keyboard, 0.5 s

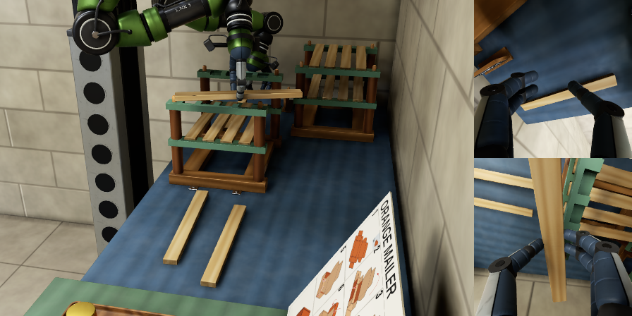R 5 401 1239, -1 100 3, -9 -3 100, 26, tips 0 -21 145, 12 23 147, -12 23 146. L 78 572 1768, 9 98 16, -69 18 -70, 44, tips 0 31 146, 12 -30 147, -12 -30 147. Base. Camera 688, 0 43 91, 100 0 0

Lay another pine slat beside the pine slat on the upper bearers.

R> d30 f4 w122 k1 q49 x15 L> a55 f24 w45 k4 e37 j6
